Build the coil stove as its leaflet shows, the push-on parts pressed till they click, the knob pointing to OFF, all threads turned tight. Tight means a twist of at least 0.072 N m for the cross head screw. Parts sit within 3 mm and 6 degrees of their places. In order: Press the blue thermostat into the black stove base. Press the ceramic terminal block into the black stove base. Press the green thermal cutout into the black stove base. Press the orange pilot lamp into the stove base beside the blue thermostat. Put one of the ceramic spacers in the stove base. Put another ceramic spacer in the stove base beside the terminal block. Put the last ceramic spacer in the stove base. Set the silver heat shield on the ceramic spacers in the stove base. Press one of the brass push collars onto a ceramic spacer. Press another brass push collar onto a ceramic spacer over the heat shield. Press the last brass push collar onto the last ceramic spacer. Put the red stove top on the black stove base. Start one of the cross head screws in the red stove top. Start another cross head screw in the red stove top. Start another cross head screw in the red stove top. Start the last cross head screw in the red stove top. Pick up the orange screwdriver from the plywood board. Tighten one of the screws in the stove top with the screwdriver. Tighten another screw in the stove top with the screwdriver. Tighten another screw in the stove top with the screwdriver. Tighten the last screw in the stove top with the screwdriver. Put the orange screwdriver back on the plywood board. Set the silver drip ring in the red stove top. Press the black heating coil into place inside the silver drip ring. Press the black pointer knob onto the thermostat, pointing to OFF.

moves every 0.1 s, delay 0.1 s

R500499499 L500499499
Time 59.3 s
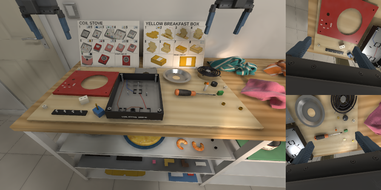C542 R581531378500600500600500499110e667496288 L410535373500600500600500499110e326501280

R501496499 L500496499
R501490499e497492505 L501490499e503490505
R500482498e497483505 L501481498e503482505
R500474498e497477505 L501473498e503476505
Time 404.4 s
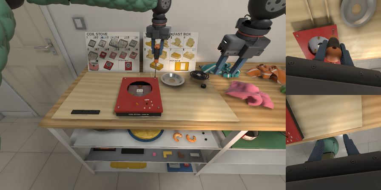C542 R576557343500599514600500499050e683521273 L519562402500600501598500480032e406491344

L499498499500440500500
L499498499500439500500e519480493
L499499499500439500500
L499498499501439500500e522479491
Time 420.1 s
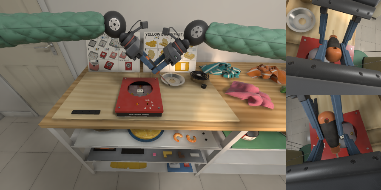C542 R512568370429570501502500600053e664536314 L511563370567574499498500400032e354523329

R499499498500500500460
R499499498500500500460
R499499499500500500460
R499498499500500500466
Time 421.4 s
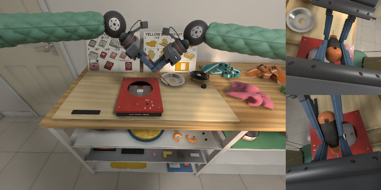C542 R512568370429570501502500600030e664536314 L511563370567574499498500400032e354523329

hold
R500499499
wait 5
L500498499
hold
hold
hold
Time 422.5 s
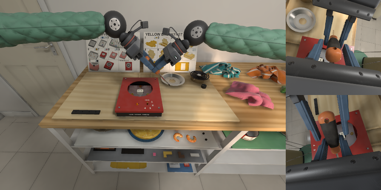C542 R512568370429570501502500600030e664536314 L511563370567574499499500400052e354523330

L494493499
L488486499
L479477499
L473471498e484499485
L467472497500497501500e481495480
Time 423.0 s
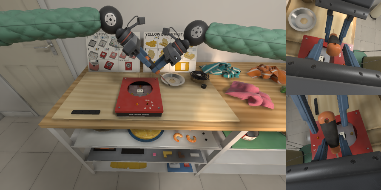C542 R512568370429570501502500600030e664536314 L505556370567574499499500400052e349522324

R500499499500500499500 L464478495500492503500e479492476
R508503500500500496500 L458489491499482507500e476485468
R517508502500500491500 L453499487498472511500e476479462
R533516504500500484500 L448503484497467513500e477479460
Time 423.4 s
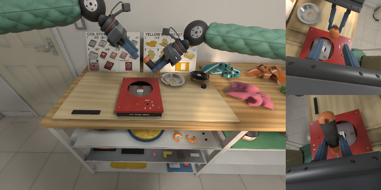C542 R514569370432573501502500600030e665535313 L489550368561578510518499402052e338515309

R545522506500500478500 L447505483495467512500e481484464
R554526509500500474500 L446506482493466512500e483487468
R559529510499500471500 L445507481492465512500e486491472
R560529510499500470500 L446506480491466511500e488494475
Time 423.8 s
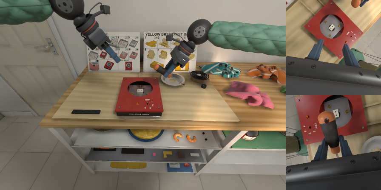C542 R533579374457590501502500600030e666530310 L467552361537588528562499421052e330510294

R559530510500499470500 L445506479489465509500e488498476
R549530507500499474500 L445505478488465508500e487502477
R536532504500500481500 L446506477488466507500e487506478
R520534502500500489500 L452505478488469505500e488509480
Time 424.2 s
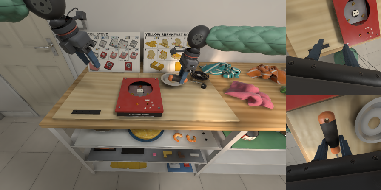C542 R555592378494600500501500600030e665527311 L444555353512596526592499461052e323511282

R510535501 L460504481489473503500e490510484
R504536500 L471503486491480502500e493508490
R502535499 L481501490494486501500
R500527499 L491499494
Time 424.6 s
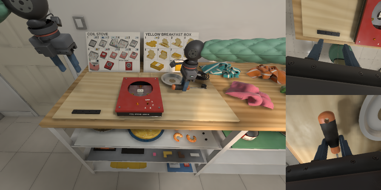C542 R559607378500600500501500600030e665532313 L429557346502599515600499495052e319515274

R500518499 L498499497499498501500
R500513498
R501510498e496502505
R501506499e496501505
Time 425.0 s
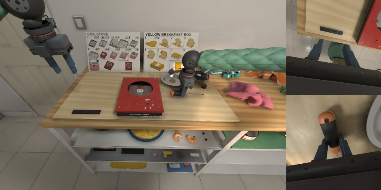C542 R559616378500600500501500600030e664535314 L427557345500599514600500499052e319515274

hold
hold
hold
hold
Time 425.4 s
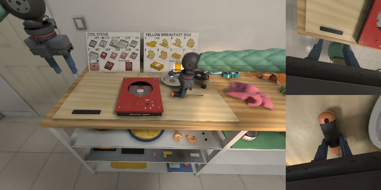C542 R559616379500600500501500600030e664535314 L427558346500599514600500499052e319515275

hold
L501498499
L502498499
hold
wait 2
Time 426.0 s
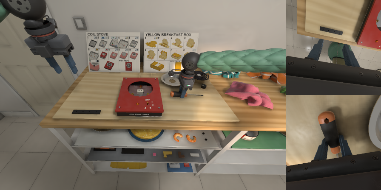C542 R559616378500600500501500600030e664535314 L427557346500599514600500498052e319515275

R500501499500500500516
hold
hold
hold
hold
